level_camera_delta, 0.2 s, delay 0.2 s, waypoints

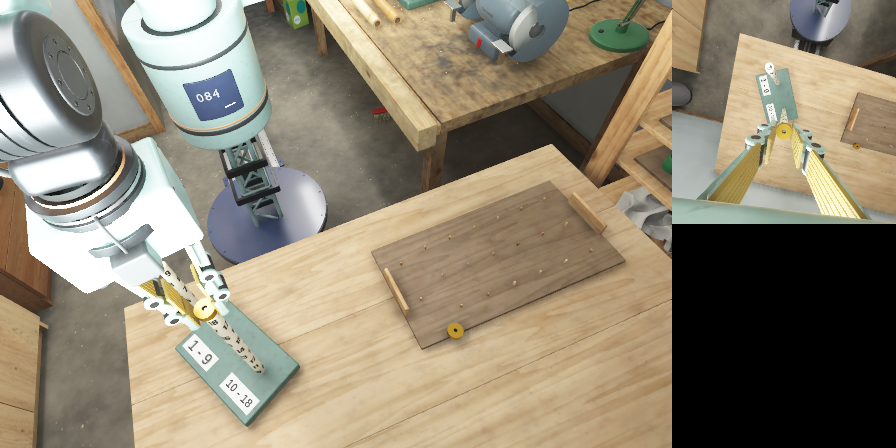R -235 486 229, 0 100 0, 88 0 47, 28. Camera 805, -10 81 58, 99 12 0

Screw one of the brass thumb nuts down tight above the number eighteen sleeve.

R500500500500500500512
